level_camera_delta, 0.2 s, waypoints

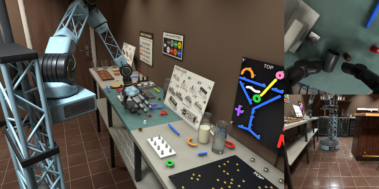R -60 628 1269, 17 98 -11, 82 -20 -54, 38, tips 0 -32 158, 30 125 156, 0 30 160, -30 125 156. Base. Camera 1554, 0 37 93, 100 0 0

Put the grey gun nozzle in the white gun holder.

R500510500501499500501t500499501i500499500m500500500r500499500 B499500500
